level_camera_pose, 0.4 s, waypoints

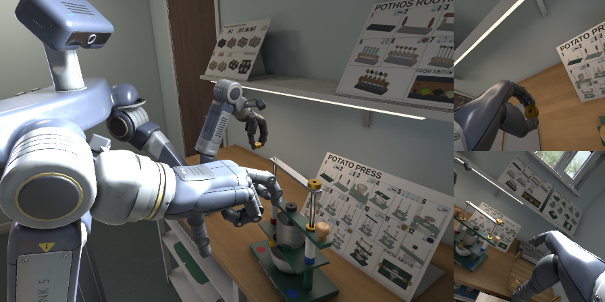R 3 235 329, 35 90 26, 81 -43 39, 96, tips 15 -12 123, 24 105 124, 7 106 126, -10 40 66, -21 39 60. L 88 349 943, 3 100 1, -67 2 -74, 24, tips 15 -28 124, 23 -66 125, 7 -67 125, -10 -43 56, -22 -42 51. Base. Camera 675, -2 37 93, 100 6 0
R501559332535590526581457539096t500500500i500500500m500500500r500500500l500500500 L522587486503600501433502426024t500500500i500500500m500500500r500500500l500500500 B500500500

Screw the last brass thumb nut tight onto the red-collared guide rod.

Rr500500499 L529576458504600500420503440009t501490498i499505499m500506498
